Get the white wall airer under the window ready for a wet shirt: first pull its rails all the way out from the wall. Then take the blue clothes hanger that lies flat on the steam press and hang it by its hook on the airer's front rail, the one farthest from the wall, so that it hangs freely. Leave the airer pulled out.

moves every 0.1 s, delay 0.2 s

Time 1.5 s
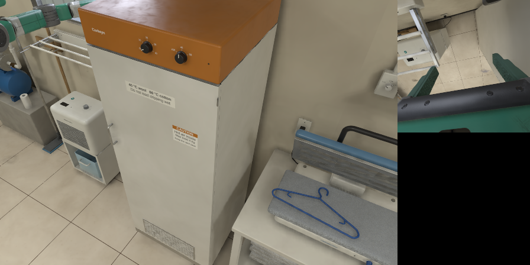C543 R392701651500600500587500451110e314646615

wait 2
R501503499500500499500
R502507497499499497500e495511499
R503511495498498494500e491521498
R503514494498496492500e488528497
R503516495498495489500e484535495
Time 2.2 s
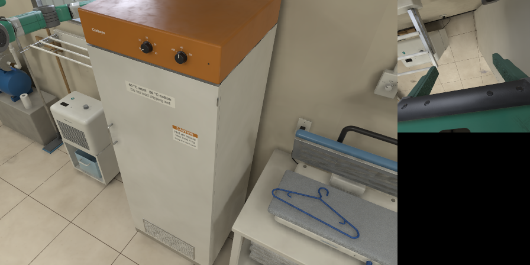C543 R393702650502600499587498451110e313647615

R503517496498493487500e481540492
R501516499497490484500e478546488
R498513503497487482500e476550484
R491511510498483481500e474555478
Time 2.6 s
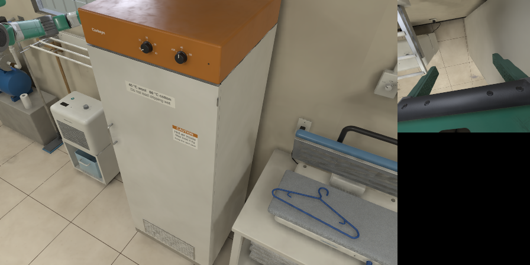C543 R394708648517598497589483458110e308659613

R484509516499479480500e474557472
R473507524500475480500e474557465
R461507530500472480500e475555459
R447508534500469482500e477553454
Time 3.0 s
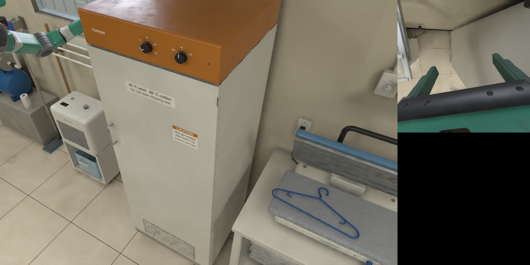C543 R390712652542591502589460480110e299679605

R434511535500466484500e480550450
R421515532500464486500e484546446
R411520527500463489500e487540444
R405524520500464492500e491534444
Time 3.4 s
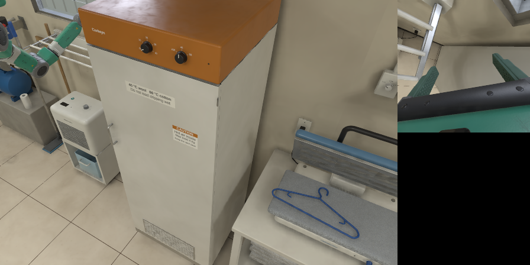C543 R369715665557579522578440515110e290699589

R405526511500466495500e495528447
R408526503499468497500e498523451
R416525496499472498500
R428522492499476500500
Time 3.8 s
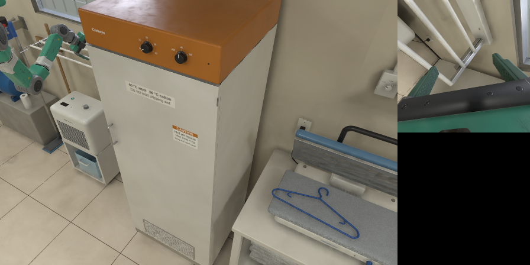C543 R334723671549574547557432547110e286712569

R442519489499481501500
R460513491499486501500
R476508494499492501500
hold
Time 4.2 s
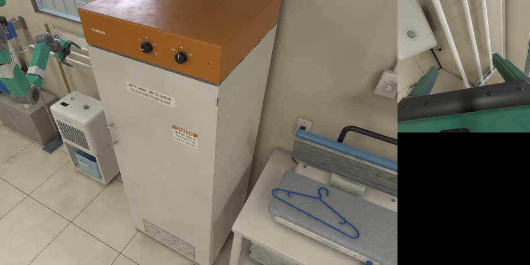C543 R308731668534574558540433562110e286718554

R498500499
hold
hold
R501501501500500500460
R503506505500500500460
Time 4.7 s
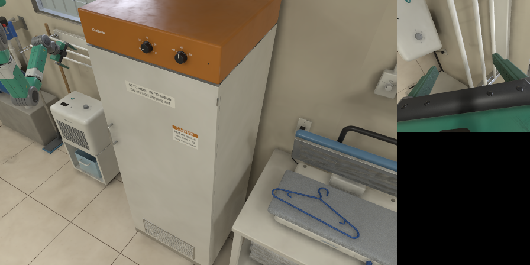C543 R303733667531574559537433565110e286719551

R506513510500500500460
R509521515500500500460
R511526519
R511528520
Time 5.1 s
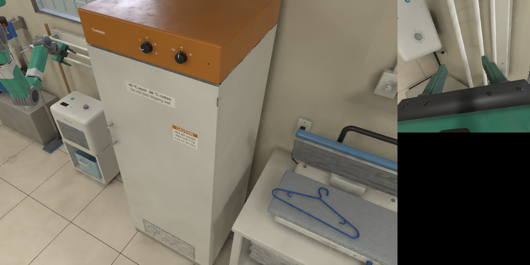C543 R304735669531575559537433565062e286719552

R510526520500500500494
R509523517
R507517514
R504510508
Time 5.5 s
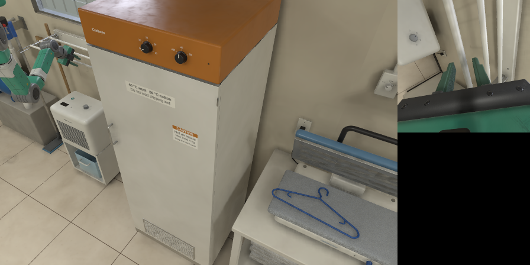C543 R309745676531575559537434565035e286717556

R502504503
hold
R500500500500500500465
hold
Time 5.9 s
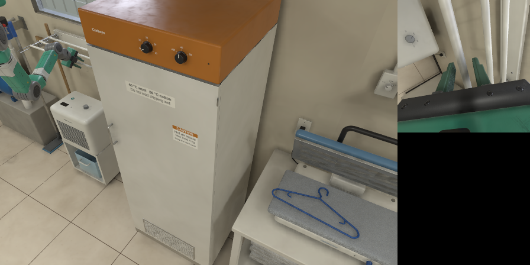C543 R310750680531575559537434565035e286716559

hold
hold
R499500499
R496500494
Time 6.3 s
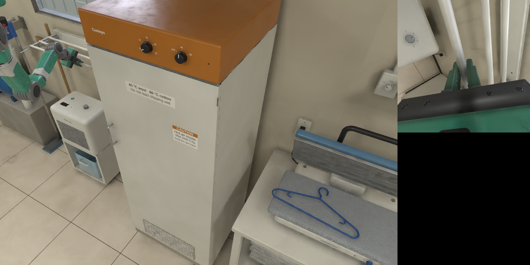C543 R310750680531575559537434565013e286716559

R492500487
R485500475
R480500467
R477500462
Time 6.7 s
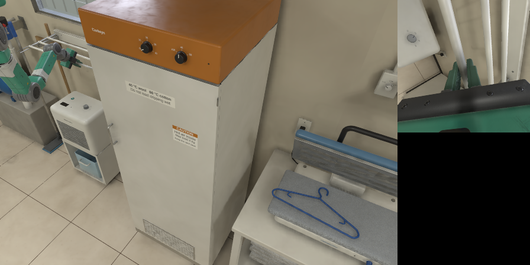C543 R309750677531575559537433565013e286717557

R477500462
R478500464
R480500467
R484500474
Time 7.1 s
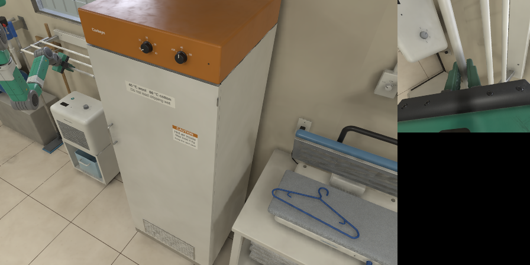C543 R301750663531574559537433564013e288720544

R487500479
R490500485
R492500488
hold
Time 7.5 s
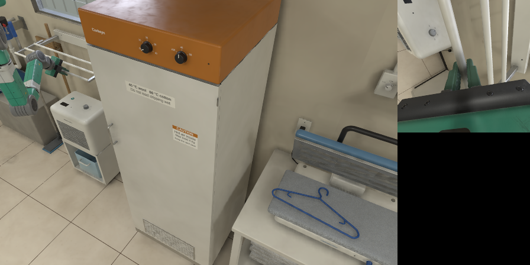C543 R295750653532574559537433564013e290721535

hold
hold
R499500499500500500500
hold
hold
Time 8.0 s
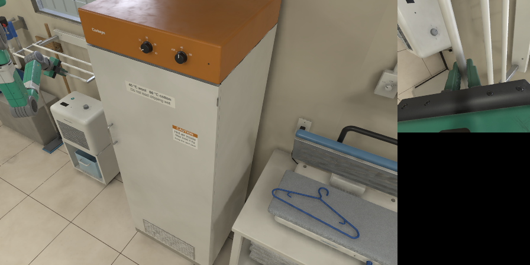C543 R294750651532574559537433564013e291721533

hold
R500500500
hold
hold
hold
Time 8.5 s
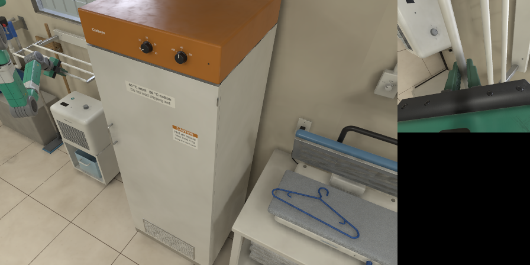C543 R294750651532574559537433564013e291721533

R500500500500500500522
hold
hold
hold
R498498498
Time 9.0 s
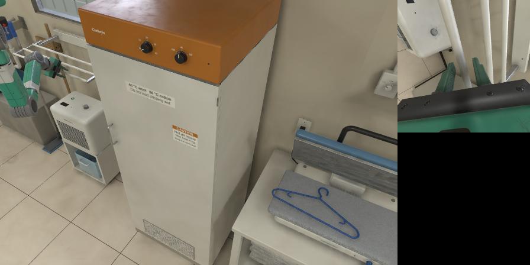C543 R294749651532574559537433564035e291721533

R494490490500500501500
R489481479499499501500
R485478465498498500500
R483483454496498499500
R482497443494496499500
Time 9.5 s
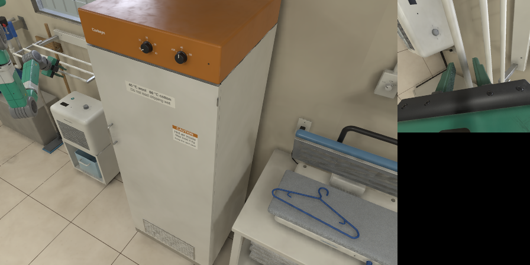C543 R292746648531575559537433565035e292721530

R483511438492495499500
R485522435491494499500
R484525434490494499500
R483527434489493499500e524486458
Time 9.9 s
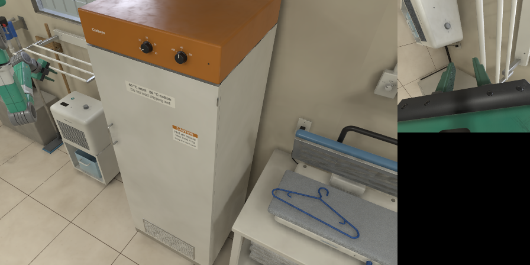C543 R286744628529578556533437571035e297720517

R481527434487492498500
R478528434486490498500
R476527436485490498500
R478525441486491498500
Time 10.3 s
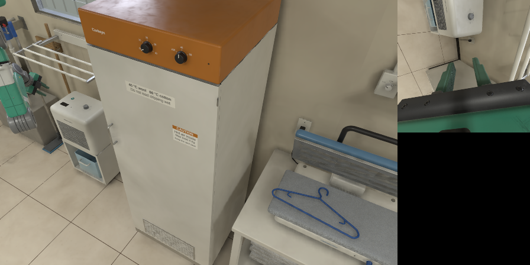C543 R280753604526584547525447581035e305715501

R480522449488492498500
R483518457490493499500
R488514469492495500500
R493508482495497500500
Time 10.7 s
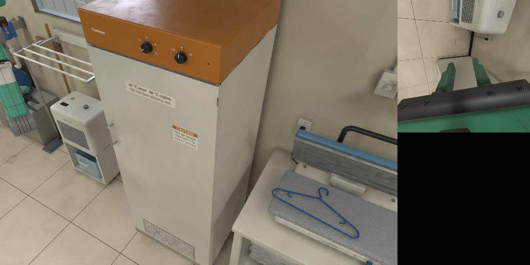C543 R271762581523591535513461591035e311711492

hold
hold
hold
hold
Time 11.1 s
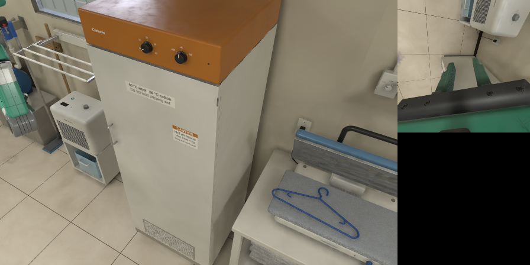C543 R268766573522593530509468594035e312709490

B500498500
B500494500
B500489500
B500485500
B500481500
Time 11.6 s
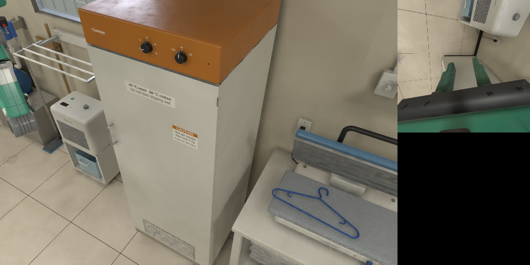C543 R269766572522593529509468594035e313710490

B500477500
B500473500
B500469500
B500465499
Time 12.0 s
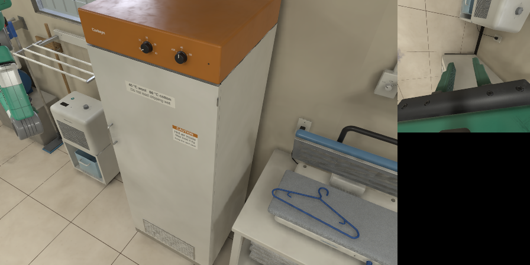C543 R276766568522593529509468594035e319710486

B500461499
B500456500
B500453500
B499450500
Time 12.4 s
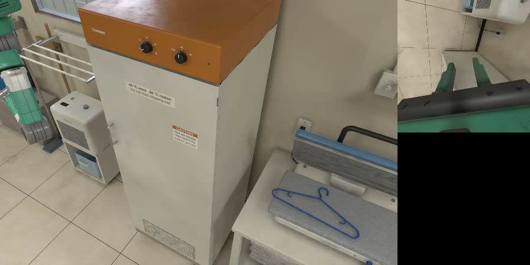C543 R289766561522593529509468594035e331710479

B499447499
B500443500
B501441500
B500438500
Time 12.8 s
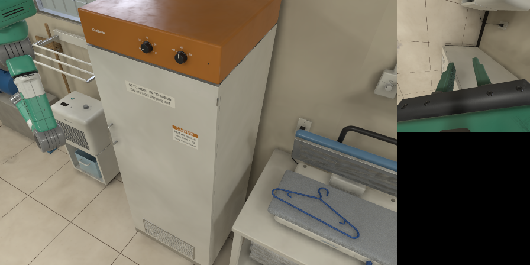C543 R307766550522593529509468594035e349710469

B499435499
R500500499 B500433499
B500431499
B500429500
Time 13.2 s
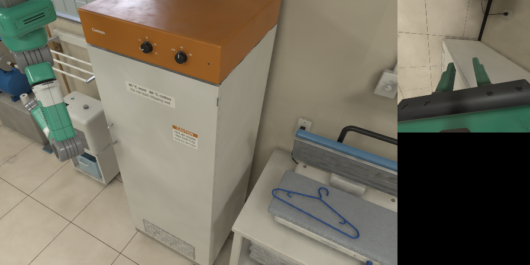C543 R330766537522593529509468594035e371710456

B500427500
B500425500
B500423499
B500421499
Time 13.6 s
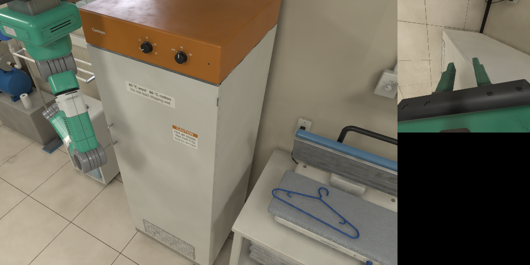C543 R356766523522593529509468594035e396710442

B500420499
B500421500
B500421500
B500420499
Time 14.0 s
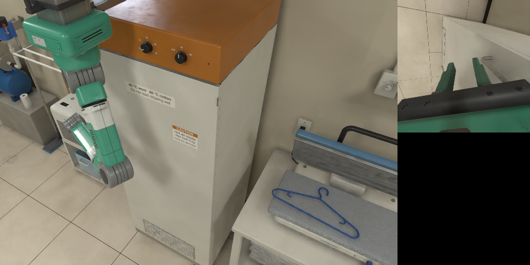C543 R384766507522593529509468594035e424710426

B501419499
B501419499
B500420500
B500420500
